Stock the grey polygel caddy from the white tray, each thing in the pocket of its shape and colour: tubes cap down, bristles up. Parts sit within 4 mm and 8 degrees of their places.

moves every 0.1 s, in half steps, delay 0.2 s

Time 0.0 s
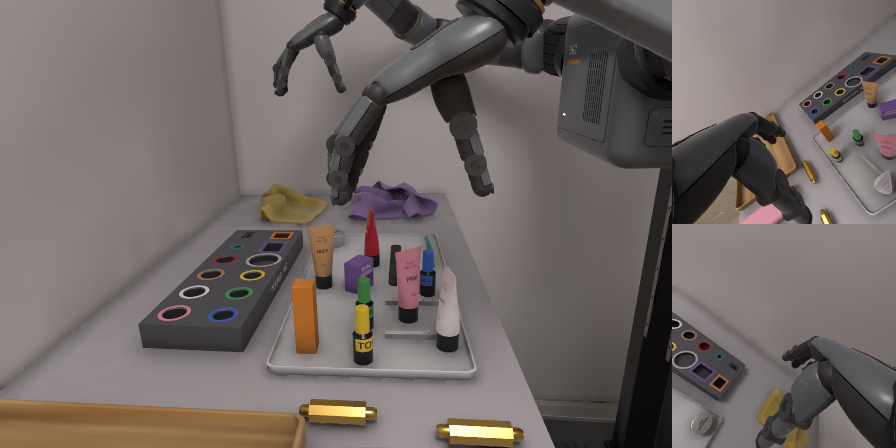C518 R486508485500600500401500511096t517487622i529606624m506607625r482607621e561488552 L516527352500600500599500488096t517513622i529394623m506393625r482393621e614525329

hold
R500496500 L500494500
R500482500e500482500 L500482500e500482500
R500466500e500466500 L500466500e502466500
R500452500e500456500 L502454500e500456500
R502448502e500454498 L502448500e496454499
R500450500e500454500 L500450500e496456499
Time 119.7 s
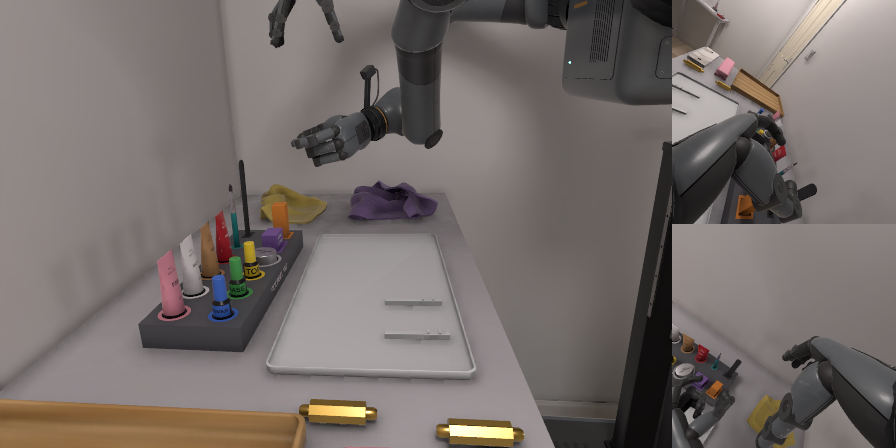C518 R486485485500600500401500511096t517487622i529606623m506607625r482607621e560465551 L480533463403524507504485599033t517487611i527420612m506456575r487460567e533472414

done
